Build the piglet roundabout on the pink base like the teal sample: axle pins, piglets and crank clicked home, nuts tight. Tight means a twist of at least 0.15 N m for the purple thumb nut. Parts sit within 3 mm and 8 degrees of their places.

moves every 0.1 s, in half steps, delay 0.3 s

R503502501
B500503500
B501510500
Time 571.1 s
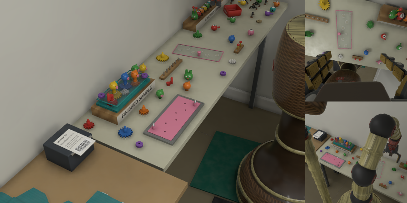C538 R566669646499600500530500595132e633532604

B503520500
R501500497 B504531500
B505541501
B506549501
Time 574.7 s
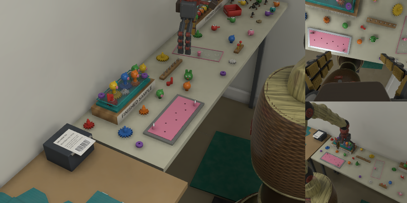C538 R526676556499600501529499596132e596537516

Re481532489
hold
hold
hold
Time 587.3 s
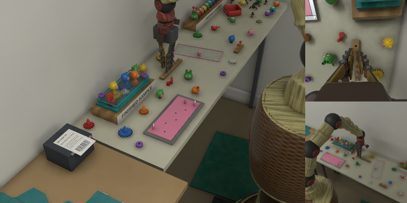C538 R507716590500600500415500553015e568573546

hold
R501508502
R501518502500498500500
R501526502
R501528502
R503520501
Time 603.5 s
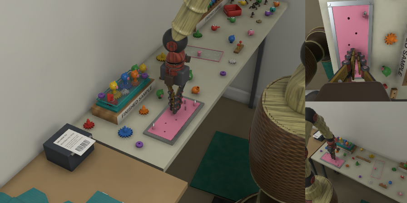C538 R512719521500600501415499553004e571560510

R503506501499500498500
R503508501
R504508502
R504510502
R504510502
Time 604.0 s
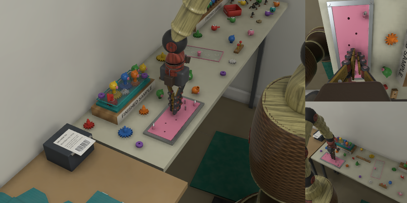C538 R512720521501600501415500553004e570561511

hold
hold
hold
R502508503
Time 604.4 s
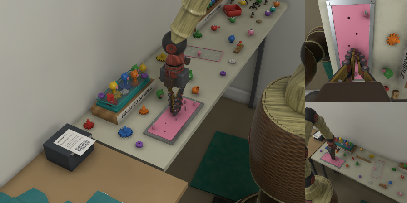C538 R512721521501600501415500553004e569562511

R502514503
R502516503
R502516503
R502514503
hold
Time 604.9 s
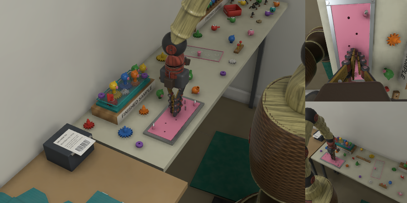C538 R512722521501600501415500553004e568562511

hold
hold
R502512503
R502514503
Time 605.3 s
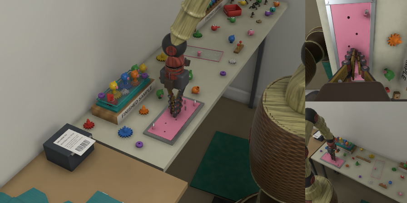C538 R512722521501600501415500553004e567563511

hold
hold
hold
R501514502
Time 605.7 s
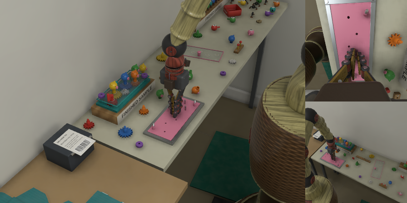C538 R512723521501600501415500553004e567563511

R501516502
hold
hold
R502510503498500501510
R502504503498500501509
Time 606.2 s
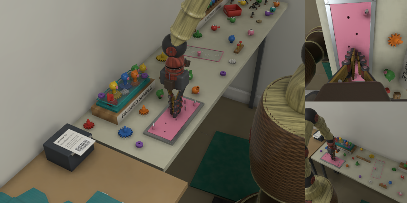C538 R512723521501600501415500553004e567563511

R502502503
hold
hold
hold
hold
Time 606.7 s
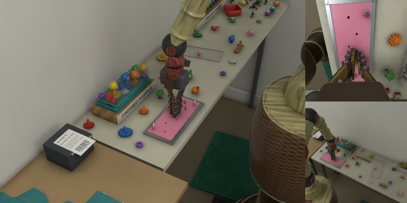C538 R512723521501600500415500553006e567563511

hold
hold
R504482502
R503460505
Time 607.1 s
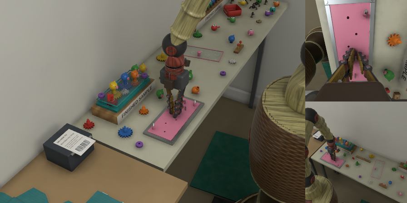C538 R512723521500600500415500553014e568563511

R503450522
R505460544
R502470575
R501480600
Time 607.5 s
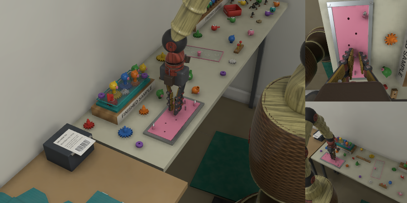C538 R512716522500600500415500553015e572559511

R503490613
R502496619
R504500618
R504502615
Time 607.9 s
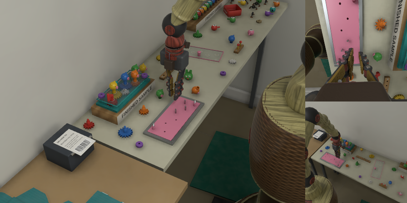C538 R512711540500600500415500553015e575558519

R504504615
R504508618
R504510618
R504514615
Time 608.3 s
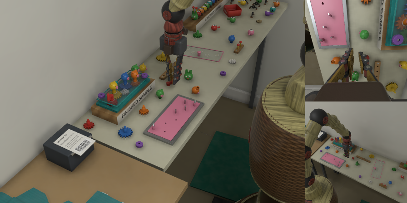C538 R513711564500600500415500553015e574562530

R503516613
R503518606
R503520587
R502520561
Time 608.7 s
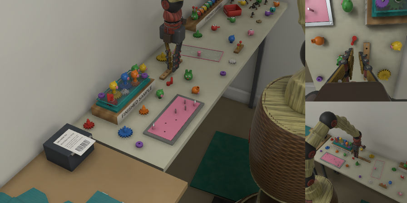C538 R513713587501600500415501553015e572569543

R502516532
R501508512501498502500
hold
hold
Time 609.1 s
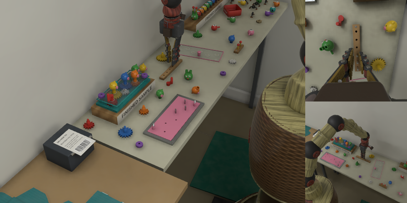C538 R513716601501600500415501553015e571575551

R503512501
R503524501500502500500
R503530501
R501526502
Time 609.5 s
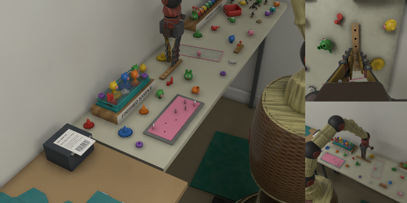C538 R513717601500600500415500552015e571575551

R503518501
hold
R504502502
R502500503498500501485
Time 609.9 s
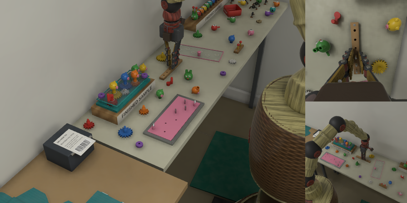C538 R513722600500600500415500553015e569578553

hold
hold
hold
hold
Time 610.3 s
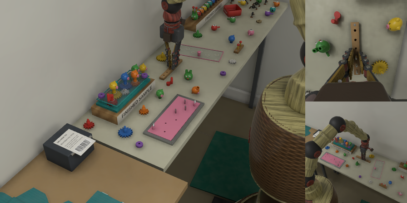C538 R513721601500600500415500553015e570578553

hold
hold
hold
hold
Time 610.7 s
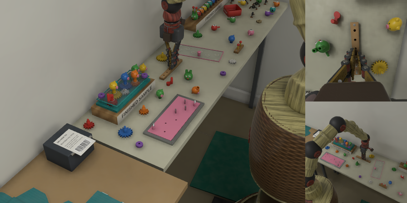C538 R513721601500600500415500553005e570578553

hold
R503490501
R503478498
R502472482
R502476460
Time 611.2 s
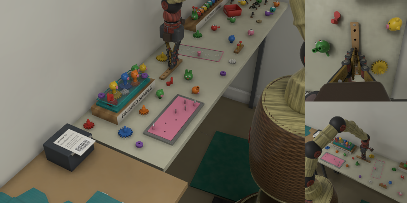C538 R513721601500600500415500553004e570578553

R501478430
R500478406
R501478394
R501482389
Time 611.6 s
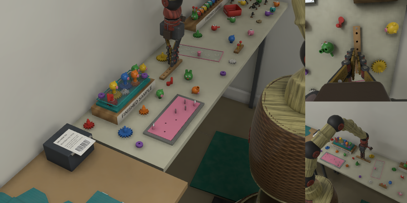C538 R513716595500600500415500553004e572572547

R501486389
R501488389497500499500
R501490389
R502492388
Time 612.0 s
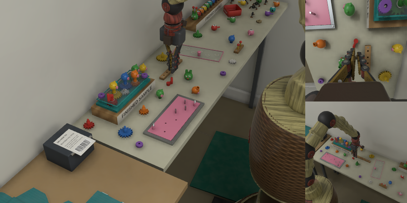C538 R513711572500600501415499553004e574564533

R502496388
R500498387
R500502387
R501508389
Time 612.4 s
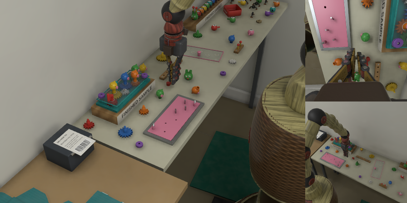C538 R512709549500600501415499553004e576558520

R502518391
R502528398
R501538425
R502544456
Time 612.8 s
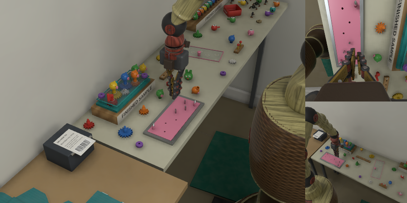C538 R512710526500600501415500553004e576556509

R501534483
R502518496498500501500
R502506503
R504504502
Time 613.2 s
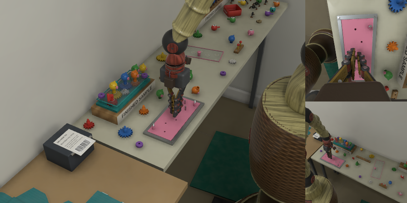C538 R512717511500600500415500553004e571559505

hold
hold
hold
R502502503
